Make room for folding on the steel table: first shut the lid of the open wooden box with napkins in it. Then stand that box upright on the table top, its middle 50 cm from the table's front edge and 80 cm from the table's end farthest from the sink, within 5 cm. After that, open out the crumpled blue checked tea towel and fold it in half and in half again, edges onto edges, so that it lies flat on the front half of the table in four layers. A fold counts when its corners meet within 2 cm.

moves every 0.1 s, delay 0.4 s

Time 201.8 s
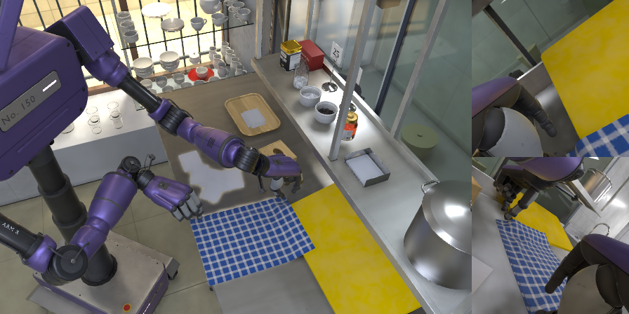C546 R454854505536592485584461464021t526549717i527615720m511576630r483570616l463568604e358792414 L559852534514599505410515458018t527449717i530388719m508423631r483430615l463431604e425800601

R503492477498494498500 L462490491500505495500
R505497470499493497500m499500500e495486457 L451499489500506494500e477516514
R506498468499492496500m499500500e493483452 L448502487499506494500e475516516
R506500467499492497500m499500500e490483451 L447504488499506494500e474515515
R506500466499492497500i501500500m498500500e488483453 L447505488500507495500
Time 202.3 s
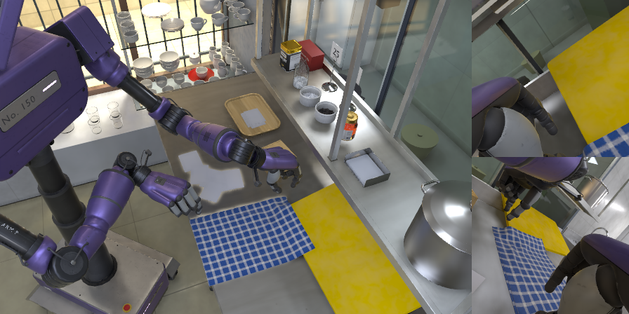C546 R453845503539591486585459466025t526546717i529617719m510577630r483570616l463568604e360788409 L554840532517599503410517460025t526454718i534382720m506424630r483430615l463431604e424801603

R506500466499492496500e486482454 L447504487500507495500
R506500466499492496500e485481456 L447504487499507495500m499500500
R506500466499492497500i501500500e484480458 L447504487499507495500
R506499467499492497500m499500500e483480459 L447504488499507495500
R505499467499492496500e483480462 L447504487499507495500
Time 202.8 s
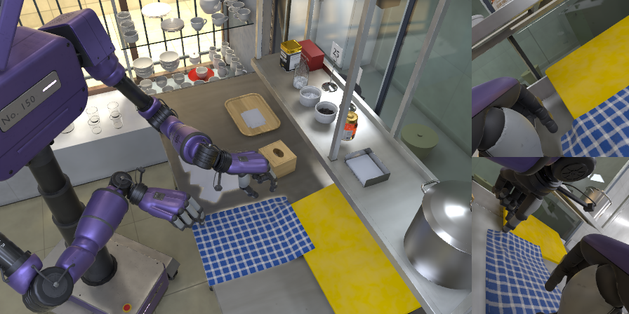C546 R457844486546588489586453480028t526544717i530620719m508577630r483570616l463568604e356781386 L528840525531595499409530471028t526456717i535380720m506424630r483430615l463431604e407812617

R506500466499492496500e482479464 L446505488499507495500
R506500466500492496500i500501500m499499500e481479467 L447504488499507494500
R506499466500492496500e481480469 L447504487499507494500i500500499
R506500466499492497500m499500500e481482472 L447505487499508494500m499500500
R506500466499492497500m499500500e481483475 L447505487499508494500
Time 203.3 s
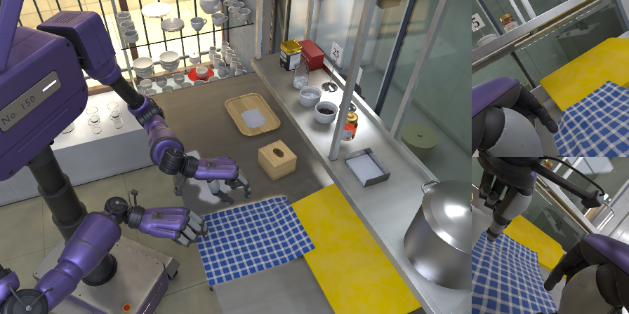C546 R462844468553585494585447496028t526544717i532620719m507577630r483570616l463568604e348771364 L501841518543590493411541482028t526456717i535380720m505424630r483430615l463431604e390817629

R506500466499492496500i500500501e481485478 L447505488499507494500
R506501466500492496500m499500500e482488481 L447506488499507495500
R506506467500492496500i500499500m499500500e483494486 L449511488499507495500i500500501
R505513470500493497500i500499499 L455517489499507495500
R502524479500496498500i500499499m499500501 L466527492499505497500
